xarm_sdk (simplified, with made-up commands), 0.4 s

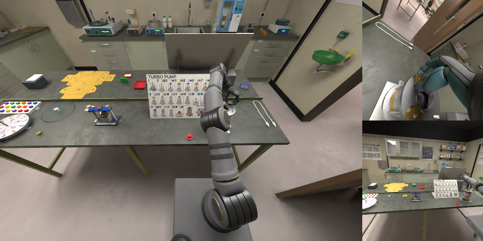R 574 -137 197, -1 -4 -100, -34 -94 4, 20, tips 12 23 104, 20 55 105, 5 55 105. Base. Head 0 50. Camera 17 159 687, 64 0 -77, 0 -100 0
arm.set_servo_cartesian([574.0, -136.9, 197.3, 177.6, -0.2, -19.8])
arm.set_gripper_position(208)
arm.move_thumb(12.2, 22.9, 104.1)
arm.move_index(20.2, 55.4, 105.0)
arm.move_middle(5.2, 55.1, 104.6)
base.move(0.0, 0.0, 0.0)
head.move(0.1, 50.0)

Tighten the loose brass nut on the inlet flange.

arm.set_servo_cartesian([574.0, -137.0, 198.2, 176.9, 0.1, -19.3])
arm.set_gripper_position(63)
arm.move_thumb(12.7, 24.0, 104.4)
arm.move_index(19.9, 54.9, 105.4)
arm.move_middle(5.2, 54.4, 104.6)
base.move(0.1, 0.0, 0.0)
